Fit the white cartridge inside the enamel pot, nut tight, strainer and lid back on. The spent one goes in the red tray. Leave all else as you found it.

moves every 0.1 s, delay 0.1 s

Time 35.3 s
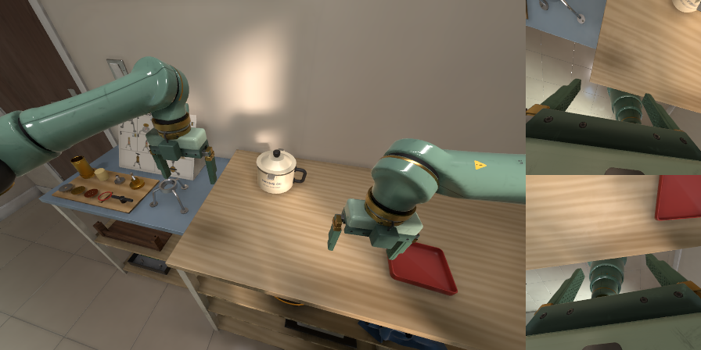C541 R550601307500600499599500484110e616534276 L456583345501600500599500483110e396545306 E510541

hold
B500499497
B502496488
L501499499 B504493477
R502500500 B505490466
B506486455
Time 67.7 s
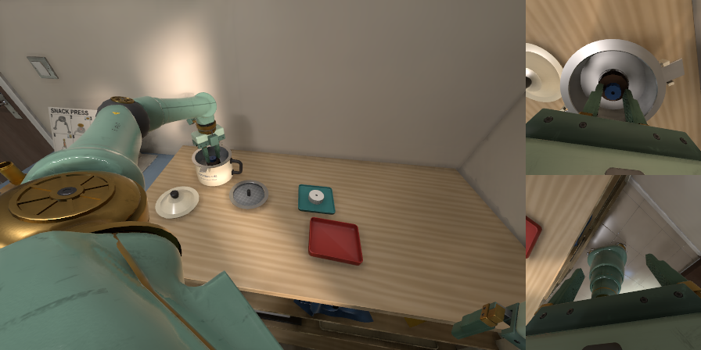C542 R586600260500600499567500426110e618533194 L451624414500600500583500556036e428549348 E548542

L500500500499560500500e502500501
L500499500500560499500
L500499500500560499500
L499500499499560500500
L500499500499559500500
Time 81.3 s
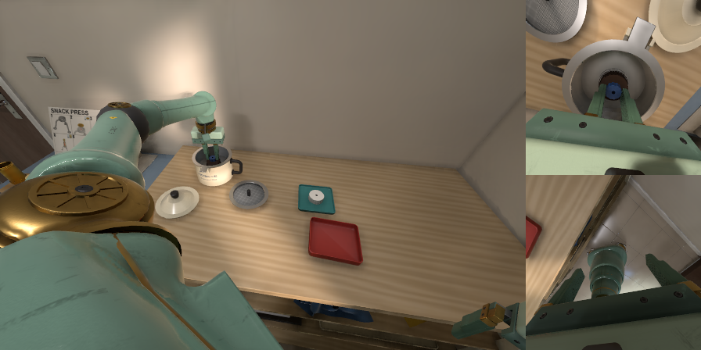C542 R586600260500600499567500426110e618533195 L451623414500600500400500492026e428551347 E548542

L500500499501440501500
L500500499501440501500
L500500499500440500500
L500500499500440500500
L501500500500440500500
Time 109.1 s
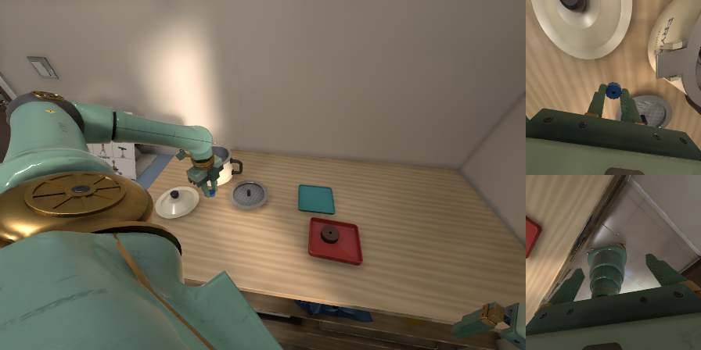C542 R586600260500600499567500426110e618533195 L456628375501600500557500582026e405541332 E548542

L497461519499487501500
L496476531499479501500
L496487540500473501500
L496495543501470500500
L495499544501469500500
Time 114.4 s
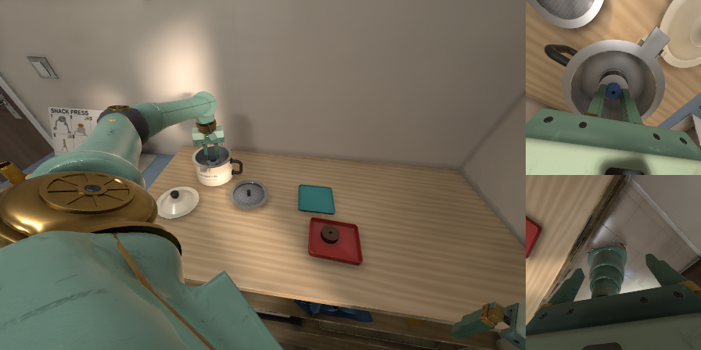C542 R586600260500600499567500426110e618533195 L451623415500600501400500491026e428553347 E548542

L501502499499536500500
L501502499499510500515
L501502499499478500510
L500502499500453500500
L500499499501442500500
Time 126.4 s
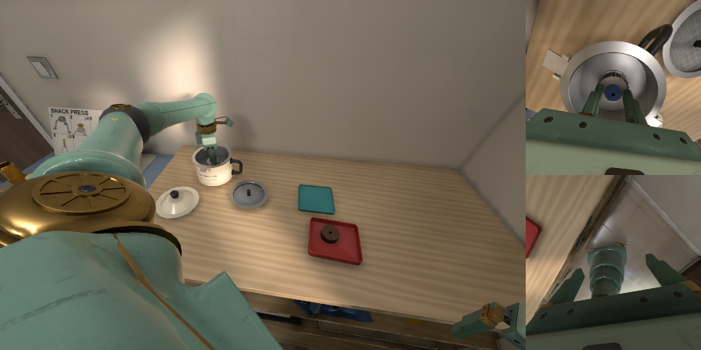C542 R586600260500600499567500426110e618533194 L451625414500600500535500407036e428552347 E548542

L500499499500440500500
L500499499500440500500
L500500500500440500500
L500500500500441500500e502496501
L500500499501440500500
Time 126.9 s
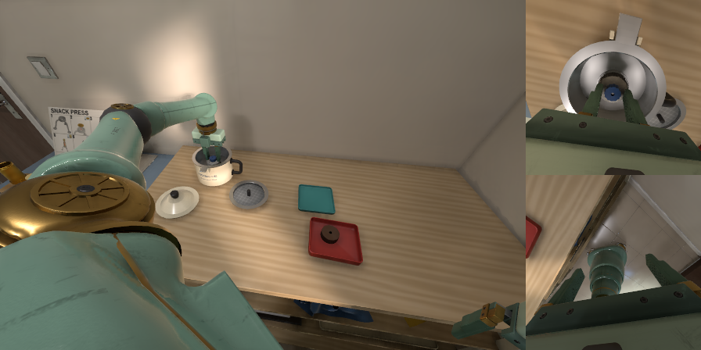C542 R586600260500600499567500426110e618533195 L451625415500600500600500491036e429552347 E548542

L499499499501440500500
L499499499500440500500
L500499500500440500500
L501500500501440500500
L500500499501445500500
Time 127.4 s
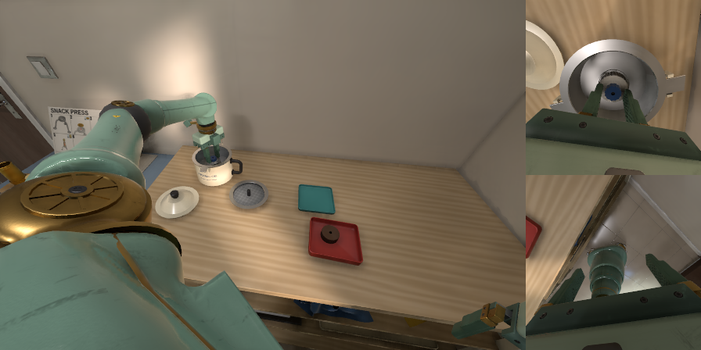C542 R586600260500600499567500426110e618533194 L451624415500600500551500586036e429551348 E548542

L499499499500465500500
hold
hold
hold
L500500500500525500478
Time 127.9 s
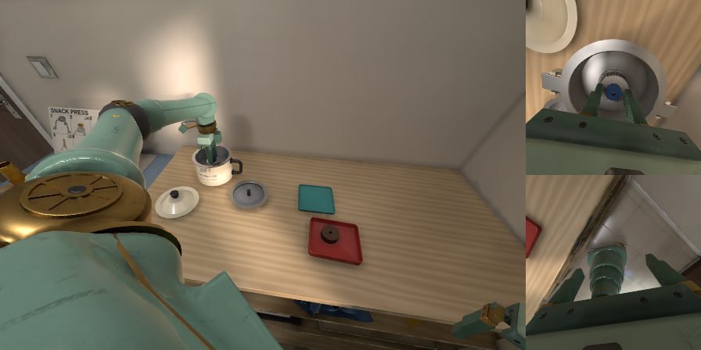C542 R586600260500600499567500426110e618533194 L451624414500600500511500599036e429551348 E548542

L500500500500550500500
L500500500500559500500
L500500500499560500500e501498499
L500500500499560500500
L500500500499560500500
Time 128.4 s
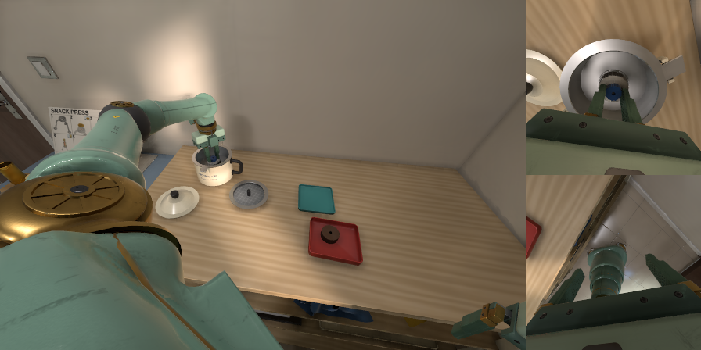C542 R586600260500600499567500426110e618533195 L451625415500600500586500551026e428551348 E548542

L500500500499560500500
L500500500499560500500
L500500500500560500500
L501500500500560500500
L501499500499559500500
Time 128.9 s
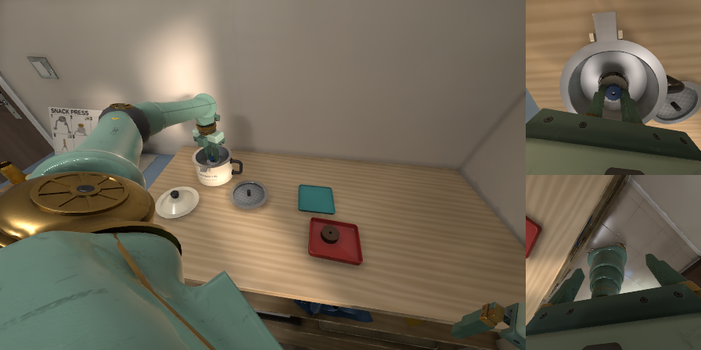C542 R586601260500600499567500426110e618533195 L451625414500600500583500444026e428552347 E548542

L501499500499560500500
L501500500500560500500
L501500500500560499500e500498501
L501499500499560500500
L501499500499560500500
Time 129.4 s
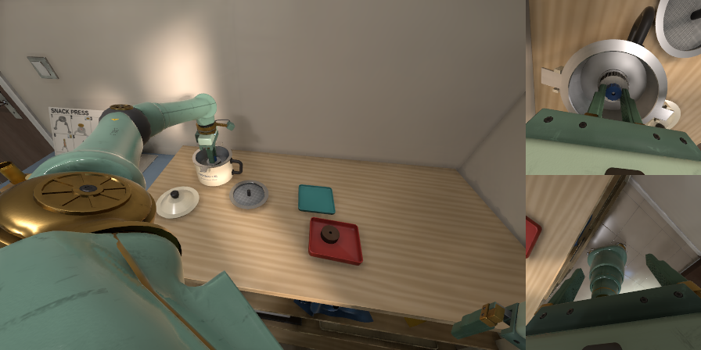C542 R586600260500600499567500426110e618533195 L451625415500600500486500401026e428552347 E548542

L501500500499560500500
L501500500499559500500
L501500500499559500500
L501500499499560500500
L501500499499560500500
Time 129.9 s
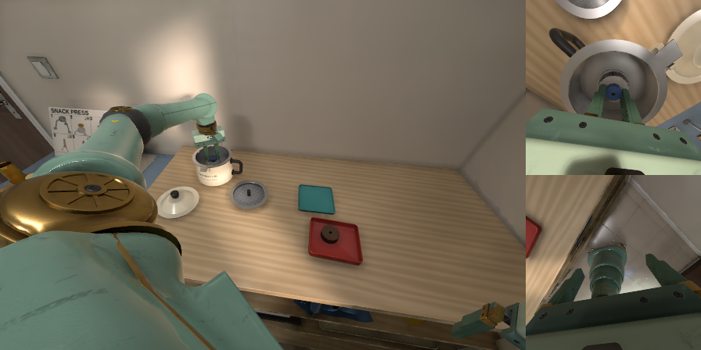C542 R586600260500600499567500426110e618533195 L451625415500600500405500469026e428553347 E548542

L501500499499556500500
L501500499499535500500
L501500500500508500515
L501500500500477500510
L499499499500453501500
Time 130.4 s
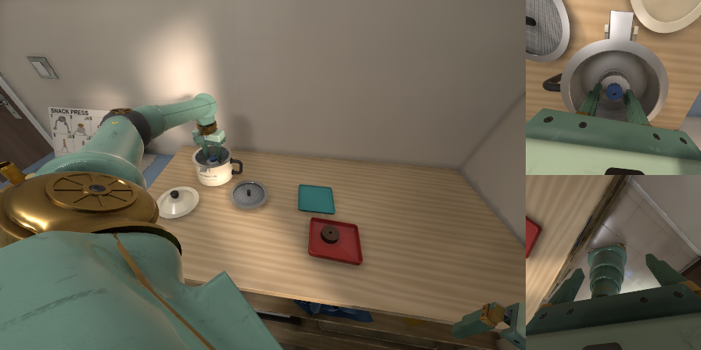C542 R586600260500600499567500426110e618533195 L452625415501600500404500527038e428554347 E548542

L499499499500442501500e501495501
L499500499500440500500
L499499500501440500500
L500499500501440500500
L500499500500440500500
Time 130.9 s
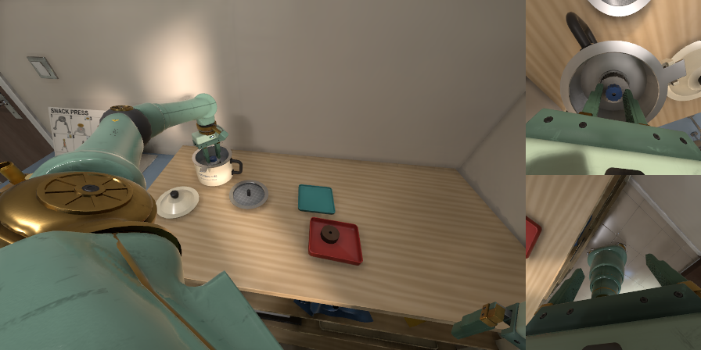C542 R586600260500600499567500426110e618533195 L451625415500600500431500428036e428553347 E548542

L500500499500440500500
L500500499500440500500
L499499499501440500500
L499499499501440500500
L500500500500440500500
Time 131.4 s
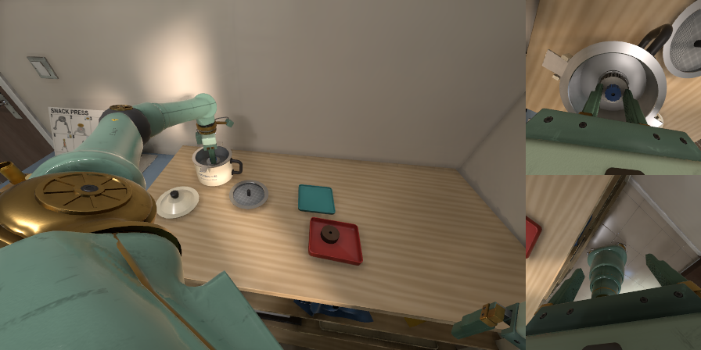C542 R586600260500600499567500426110e618533195 L451625414500600501535501406036e428553347 E548542

L500500500500440500500e503496502
L500500499500441500500
L500499499500440500500
L500500499500440500500
L500500500501440500500
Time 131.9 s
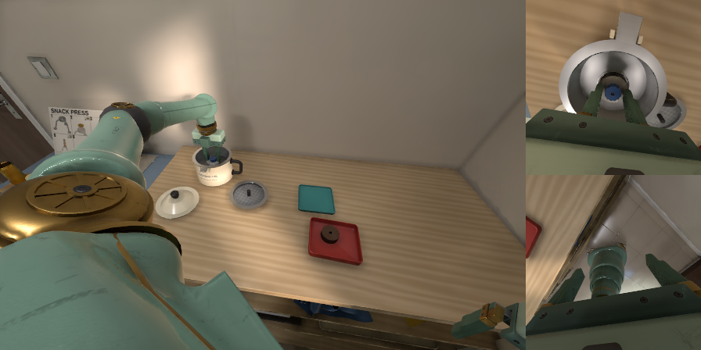C542 R586601260500600499567500426110e618533195 L451625414500600500600500492036e429552348 E548542

L500499500501441500500
L500499500500441500500
L500499499500440500500
L500500499501440500500
L499500500501440500500
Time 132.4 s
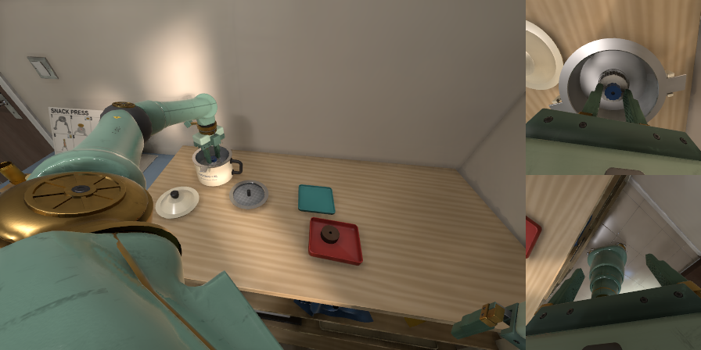C542 R586601260500600499567500426110e618533195 L452625414500600500551500586036e429551348 E548542

L499500499500440500500e501496501
L500500499500445500500
L500499500500465500500
hold
hold
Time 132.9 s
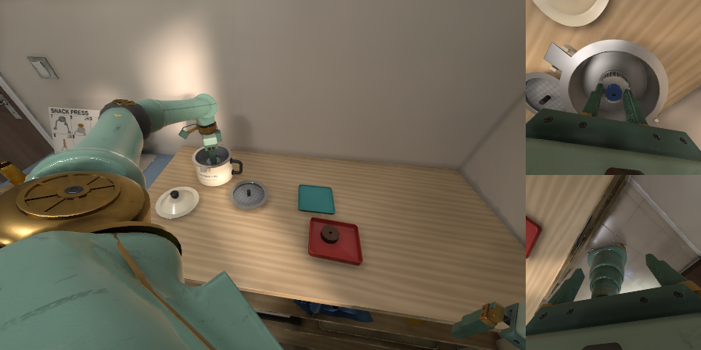C542 R586601260500600499567500426110e618533195 L451625414500600500467500594036e429550348 E548542

hold
L500499500500525500478
L500500500500550500500
L500500499500559500500
L500501499500560500500
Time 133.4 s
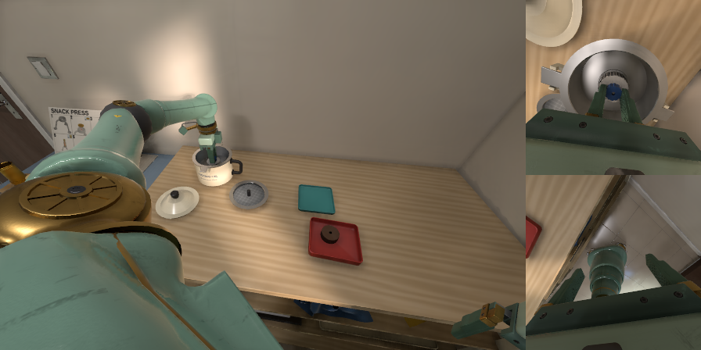C542 R586601260500600499567500426110e618533195 L451625415500600500513500599025e429551348 E548542

L500501500500560500500
L500501500499560500500
L500501500499560500500
L500501500499560500500
L500501500499560500500e502499501
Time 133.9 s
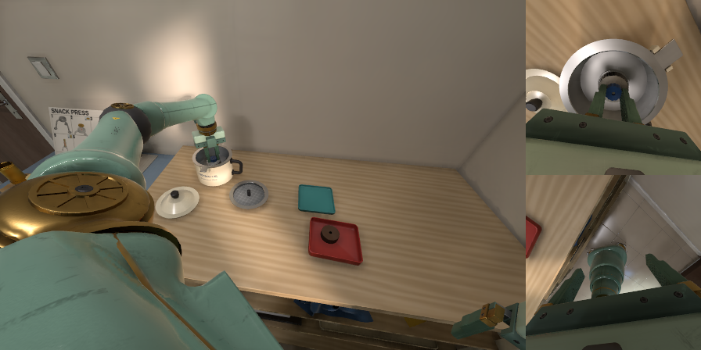C542 R586601260500600499567500426110e618533195 L451625415500600500595500531025e428552348 E548542

L500502500499560500500
L500502500499560500500
L501502500499560500500
L501502500499560500500
L501502500499560500500
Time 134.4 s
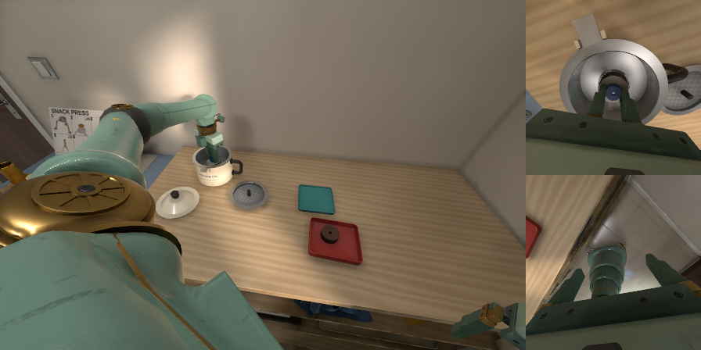C542 R586601260500600499567500426110e618533195 L451625415500600500569500428025e429552348 E548542

L501502500499560500500
L501503500499559500500
L501503500499550500500
L501502500499539500500
L501502500499530500500
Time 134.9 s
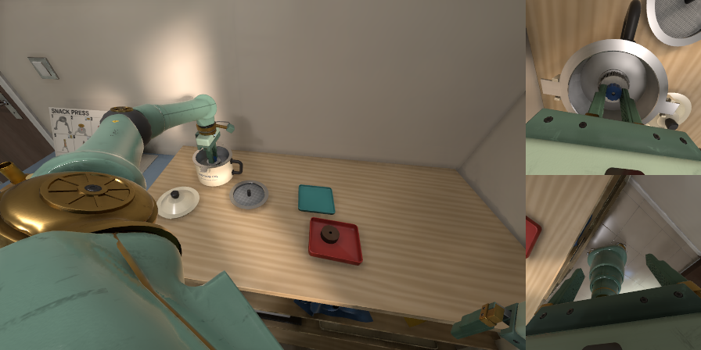C542 R586601260500600499567500426110e618533195 L451626415500600501475501403025e428554347 E548542

L501502499499524500500
L501502499499519500500e502498502
L501502499499517500500
L501502499499516500500
L501502499499516500500
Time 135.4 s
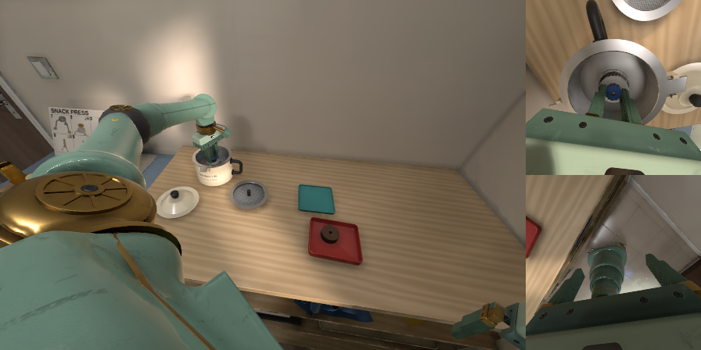C542 R586600260500600499567500426110e618533195 L451625415500600501438501421025e428553347 E548542

L501502499499516501500
L501502499499516501500
L501502499499516500500
L501502499499516500500
L501502499499516500500
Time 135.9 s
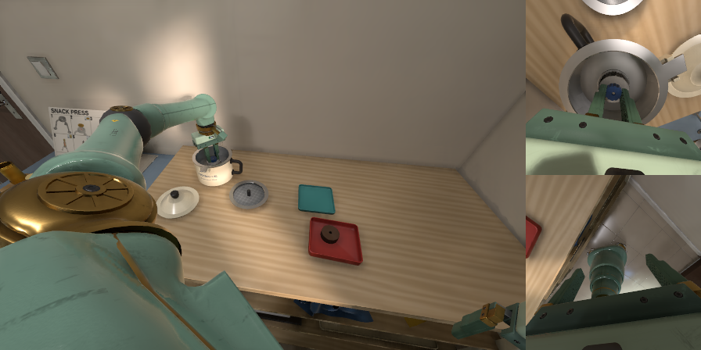C542 R586600260500600499567500426110e618533195 L451625415500600501418501443025e428553347 E548542

L501502499499516501500
L501502499499516501500
L501502499499516500500
L501502499499516500500
L501502499499516500500
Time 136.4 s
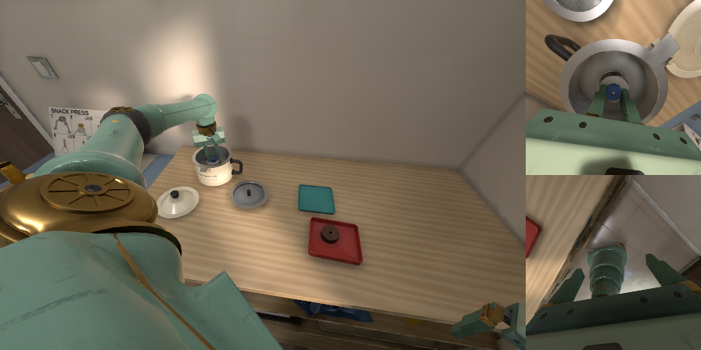C542 R586600260500600499567500426110e618533195 L451625415500600501404500470025e428554347 E548542

L501502499499516500500
L501502499499517500500
L501502499499517500500
L501502499500515500500
L501502499500512500500
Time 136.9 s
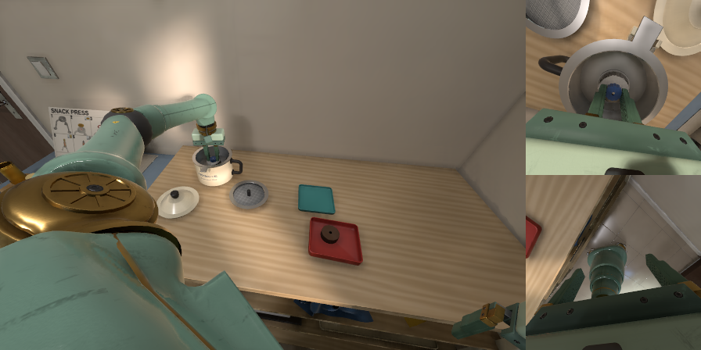C542 R586600260500600499567500426110e618533195 L451625415500600500400500500025e428554347 E548542

L501502499499508500500
L501502499499506500500
L501502499500506500500
L500502499500506500500
L500502499500505500500
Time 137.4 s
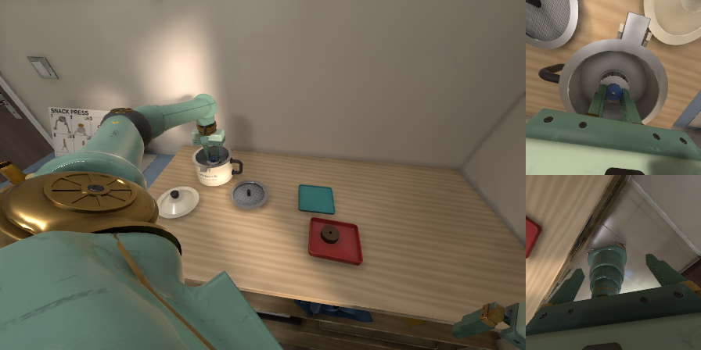C542 R586600260500600499567500426110e618533195 L451625415500600500401500514025e428554347 E548542

L501502499500503500500
L500500500500500500500
hold
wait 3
L500500500500499500515
L500500500500499500513
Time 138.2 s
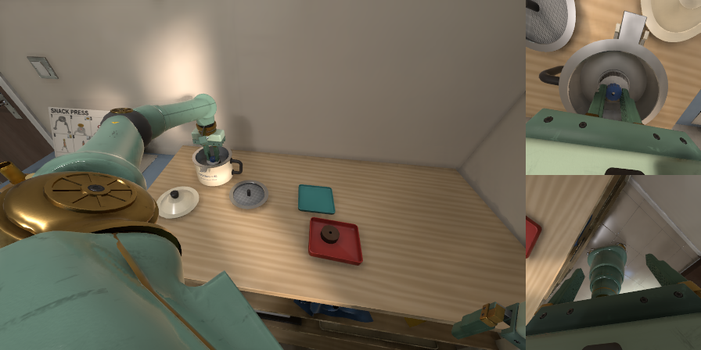C542 R586600260500600499567500426110e618533195 L451625415500600500401500517025e428554347 E548542

hold
hold
L499498499
L499489499
L501479499500499500500
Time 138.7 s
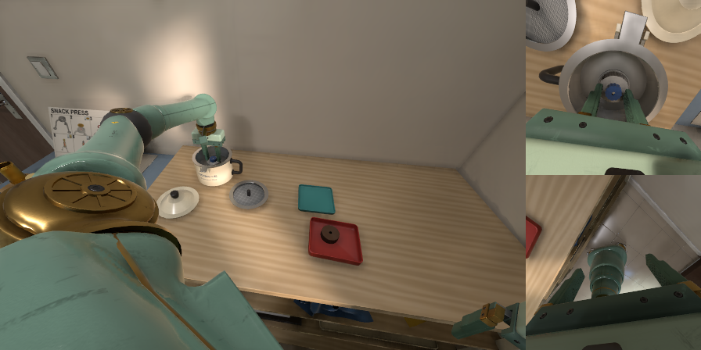C542 R586600260500600499567500426110e618533195 L451625415500600500401500516038e428554347 E548542

L508473493500495500500
L517473485500489501500
L527481476500482501500
L535492470500477500497
L539498467499475499500
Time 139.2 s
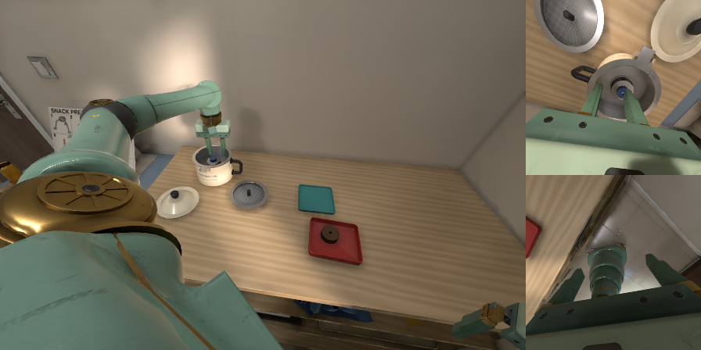C542 R586600260500600499567500426110e618533195 L460613407499600501400499496037e423549345 E548542

L540500466499475499500
L541501466499475500500
L540503467499475500500
L536509470499477499500
L530517474499481499500
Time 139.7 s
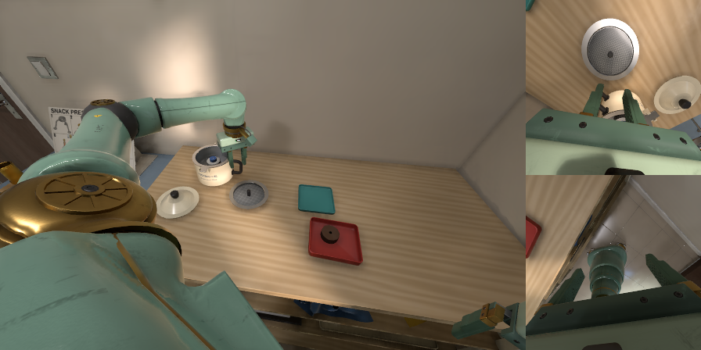C542 R586600260500600499567500426110e618533195 L481614390500600501412500452035e423549345 E548542

L519527483499488500500
L509533492500494500500
L502528497
L500519498
L500510499
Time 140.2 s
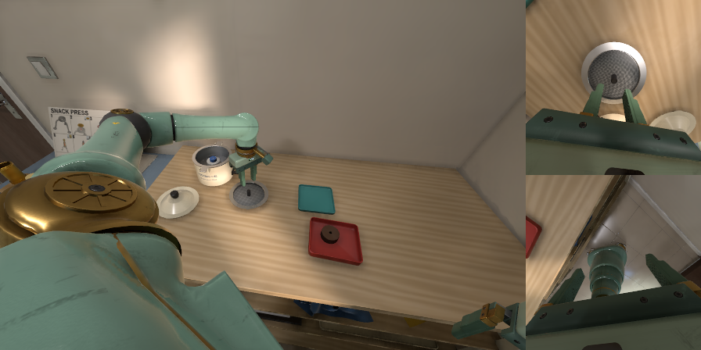C542 R586600260500600499567500426110e618533194 L488627384500600500421500438035e428554347 E548542

hold
hold
hold
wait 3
L500509499
L500519498e504503501
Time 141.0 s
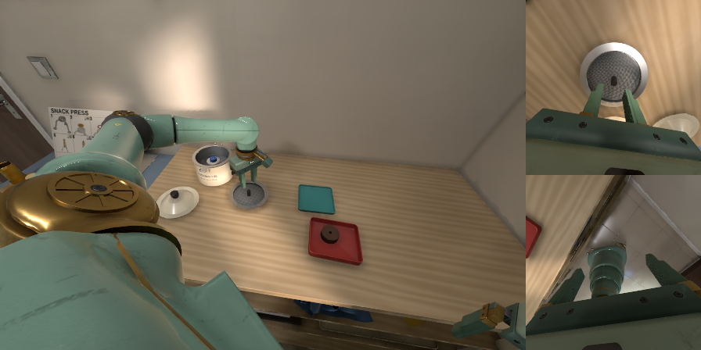C542 R586600260500600499567500426110e618533195 L488630384500600500421500439035e428555347 E548542

L500524498
L500524500
L500520499
L500513499
hold
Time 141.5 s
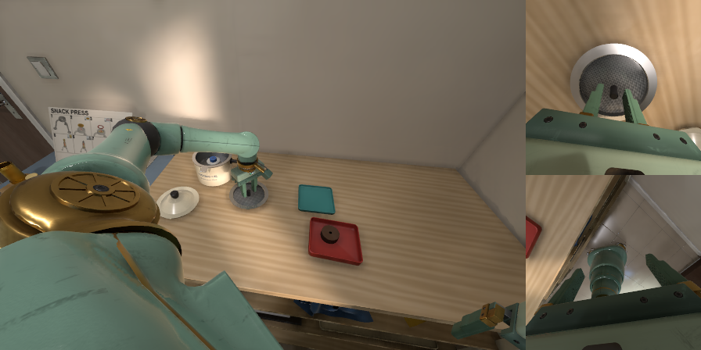C542 R586601260500600499567500426110e618533194 L488642383500600500421500439035e431559347 E548542

L499501500500500500465
hold
hold
hold
L500499499
L500494499
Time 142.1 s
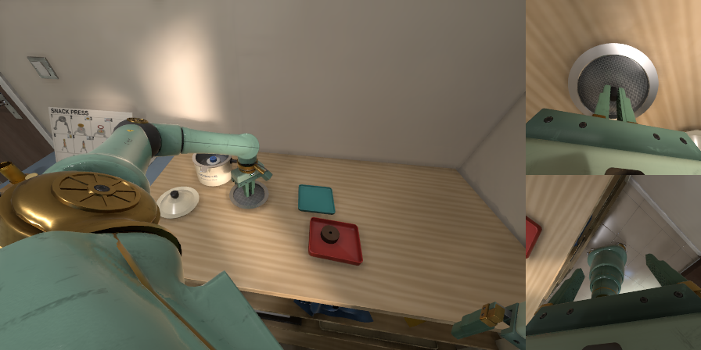C542 R586601260500600499567500426110e618533195 L488642383500600500421500439013e431560347 E548542

L500488500
L500478500
L500468500
L500455500
L499446500
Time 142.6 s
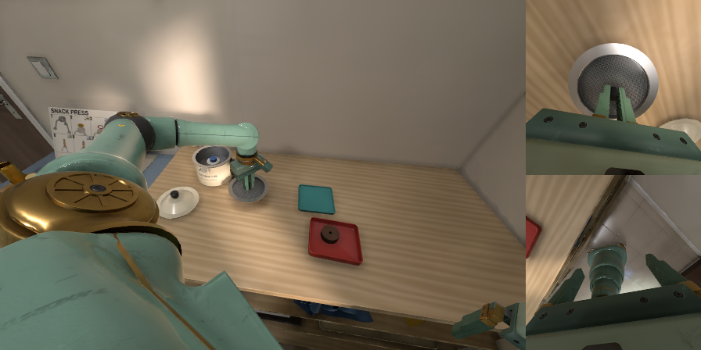C542 R586601260500600499567500426110e618533195 L488631383500600500421500439013e429556347 E548542

L490449503500498500500
L478458508499495500500
L463473513499492500500
L452487517500489500500
L447496518500488500500
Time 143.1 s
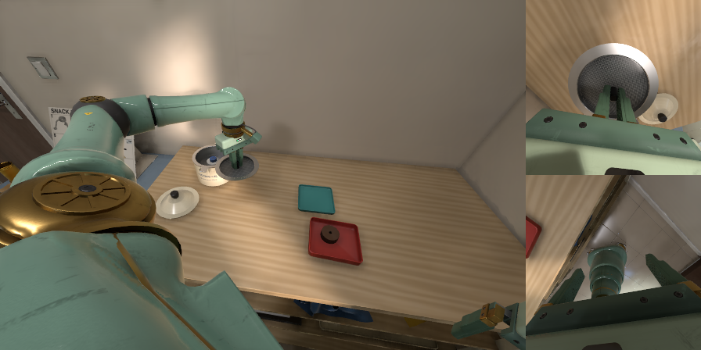C542 R586601260500600499567500426110e618533195 L476610388500600500427500432013e420547344 E548542

L449500518500489500500
L455501516500490500500
L463501513500492500500
L473501509500494501500
L483500505501496501500
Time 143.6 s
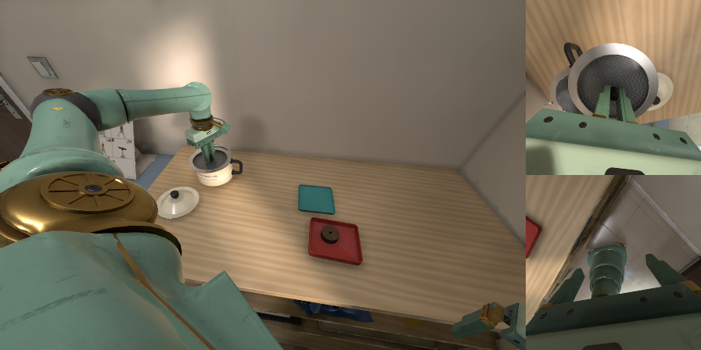C542 R586600260500600499567500426110e618533194 L453611396501600499441500420013e411542338 E548542

L492500502
hold
L499499500
L500499500
hold
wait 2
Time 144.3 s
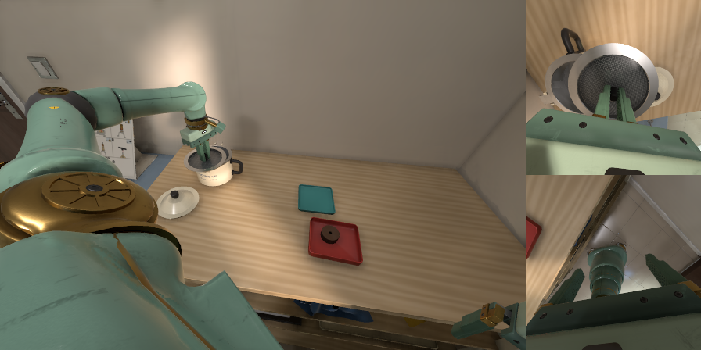C542 R586600260500600499567500426110e618533195 L449611397500600500442500418013e410541337 E548542

L501499509
L502500520
L503501531
L503502536
L502507529
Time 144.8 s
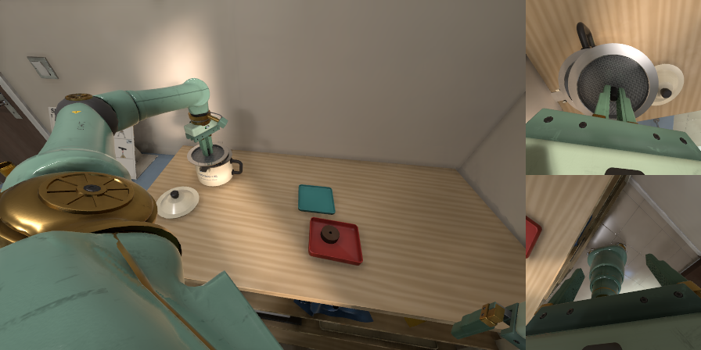C542 R586600260500600499567500426110e618533195 L450611407500600499442500418013e416545342 E548542

L501512519
L500513509501500500500
L500512503
L500511500
L500509500
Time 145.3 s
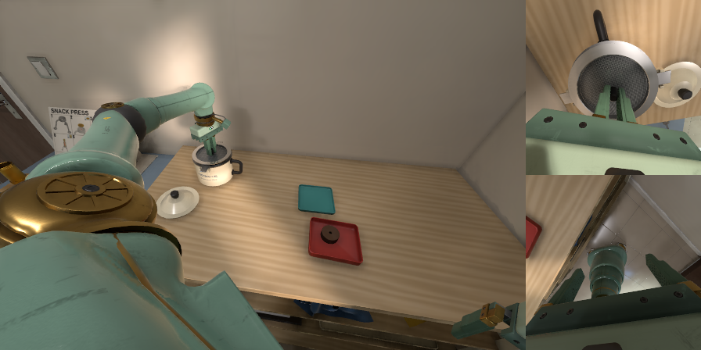C542 R586600260500600499567500426110e618533195 L451618414500600500442500418013e426551347 E548542

L499505500
hold
L500500499
hold
L500500499500500500517
hold
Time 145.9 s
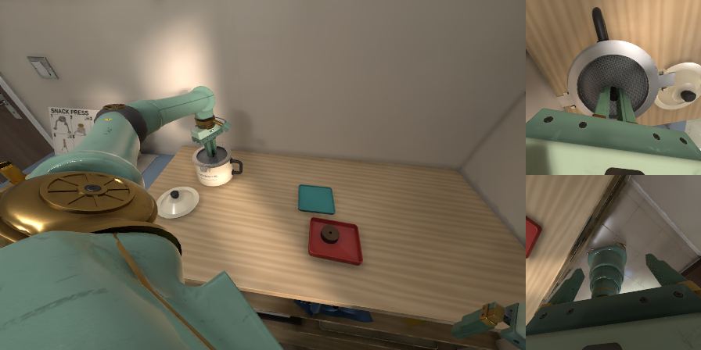C542 R586601260500600499567500426110e618533195 L451619414500600500442500418013e427552347 E548542

hold
hold
L500498500
L500489500
L499479499500499500500
L496471494500494500500
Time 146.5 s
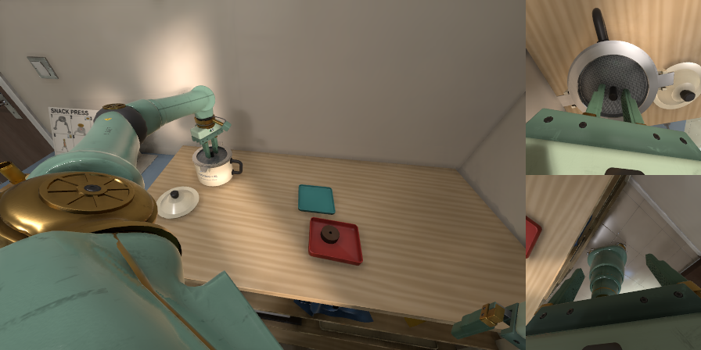C542 R586601260500600499567500426110e618533194 L451618414500600500442500418030e426551346 E548542

L492471488500488500500
L485482480500480500500
L480496472499472500520
L477503468499468500500
L476505467499467500500
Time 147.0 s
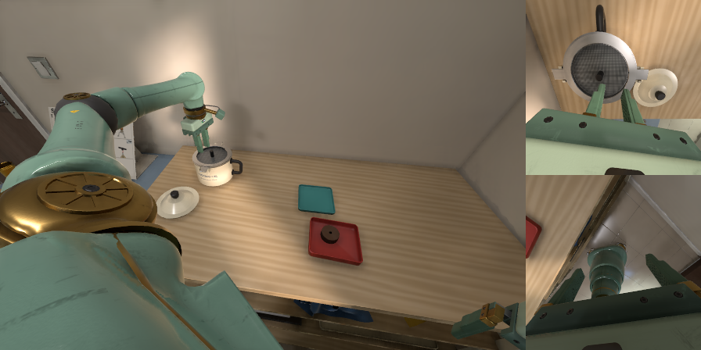C542 R586601260500600499567500426110e618533195 L445608407500600500468500405035e415544340 E548542

L477505467499467499500e473483476
L477505466500466499500
L477505466500466500500
L476506467499467500500
L477508469499468499500
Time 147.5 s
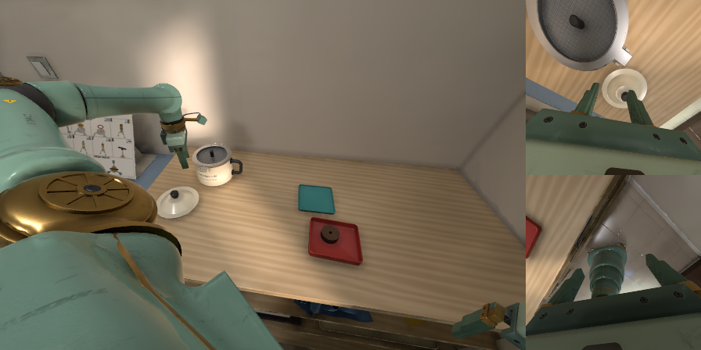C542 R586600260500600499567500426110e618533195 L433610389500600501529501404050e400533327 E548542

L479511471499471500500
L484516476499477500500
L489521483500484500500
L494520491500491500500
L497516497
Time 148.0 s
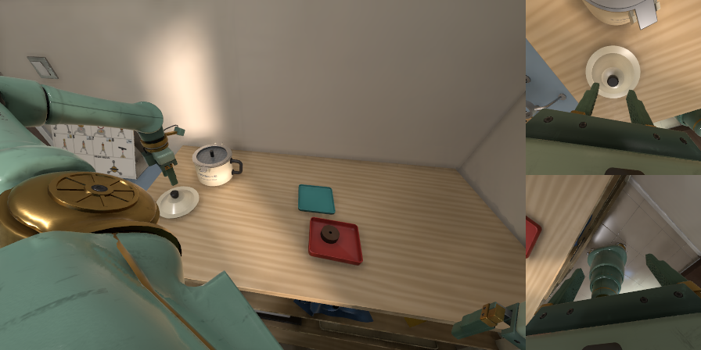C542 R586600260500600499567500426110e618533195 L423618376500600500570500429050e396526319 E548542

L499509499
L500502500
hold
hold
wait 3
L500509500
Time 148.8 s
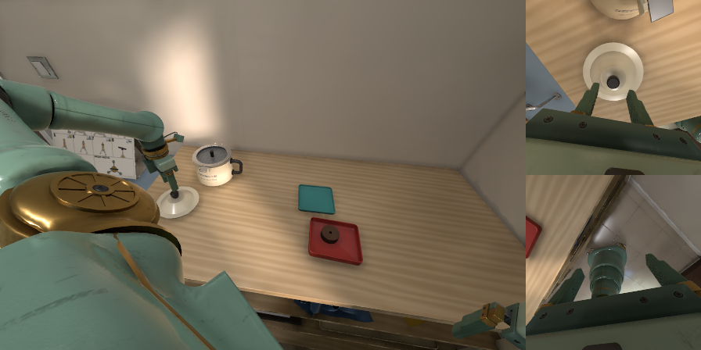C542 R586600260500600499567500426110e618533195 L422622375500600500572500430050e396527320 E548542

L500519500
L500525500
L499525500
L500519499
L500512499
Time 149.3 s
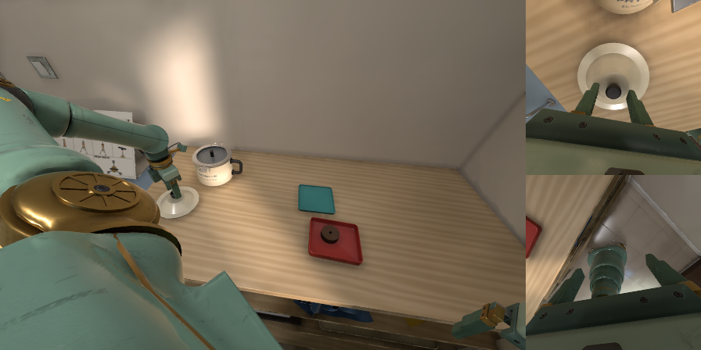C542 R586600260500600499567500426110e618533194 L422633375500600500572500430050e398531324 E548542

L499506499
L500502500500500500465
hold
L500499500
hold
